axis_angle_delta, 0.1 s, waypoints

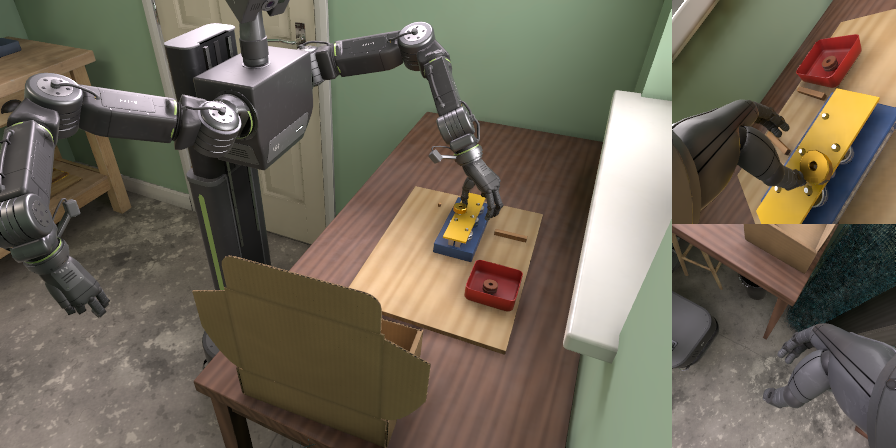R 73 -619 149, -48 23 -85, 86 -7 -50, 43, tips 13 11 104, 20 67 105, 5 67 105, -8 34 56, -18 33 50. L 618 17 86, -1 0 -100, -94 35 1, 55, tips 11 -4 104, 20 -72 105, 5 -72 105, -9 -34 55, -18 -33 50. Base. Camera 771 -989 770, -37 71 -60, 90 44 -3

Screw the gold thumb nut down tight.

right position: -0.1 0.0 0.0; rotation: 0.31 -0.94 -0.14 0.4; gripper: 4.4; thumb: 0.0 -0.1 0.0; index: 0.0 0.0 0.0; middle: 0.0 0.0 0.1; ring: 0.0 0.0 0.0; little: 0.0 0.0 0.0
left position: 0.6 -1.8 0.0; rotation: -0.09 -0.13 0.99 2.5; gripper: 5.3; thumb: 0.2 -0.2 0.0; index: 0.0 0.1 0.0; middle: 0.0 0.0 0.0; ring: 0.0 0.0 0.0; little: 0.0 0.0 0.0
base: 0.0 -0.1 0.0
